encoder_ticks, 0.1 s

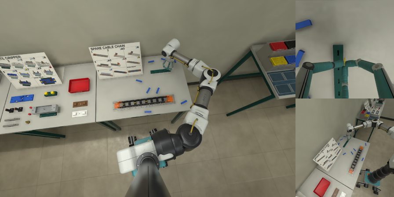R joints 80 50 -93 78 85 -78 -112, 649 -400 69, 1 -1 -100, -77 63 -1, 0, tips 0 -8 198, 5 3 198, -5 3 198. Torso joints 446. Base. Camera 36 -26 1095, 34 -10 -93, -28 -96 0
2960,2613,995,2935,3013,1156,778,0,0,-8,198,5,3,198,-5,3,198,446,0,0,2048

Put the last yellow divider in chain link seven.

2969,2691,983,3161,2987,1137,929,0,0,-1,196,-5,-3,194,5,-2,194,447,0,0,2048
